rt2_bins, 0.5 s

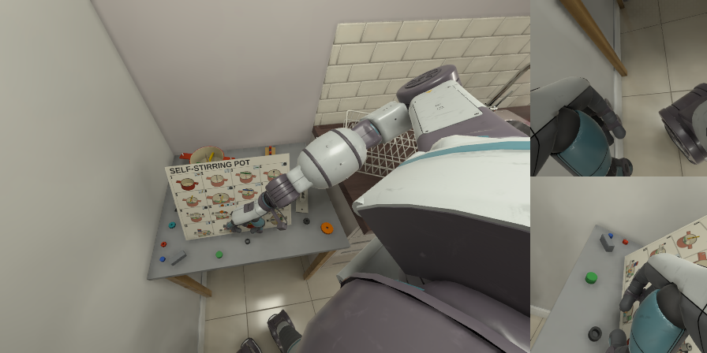R 370 -150 859, -5 8 -100, 61 79 4, 16, tips 25 33 133, 26 84 135, 9 54 93. L 79 221 561, -45 -1 -89, -89 0 45, 30, tips 21 -33 153, 30 -83 154, 6 -83 155. Base. Head -36 51. Camera 104 -45 1533, 51 -37 -78, -59 -81 0

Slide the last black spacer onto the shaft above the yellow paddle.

0 124 130 117 128 128 128 220 128 128 128 128 128 128 128 128 128 128 128 128 128 128 128 191 128 128 128 128 128 128 128 128 128 128 128 128 128 128
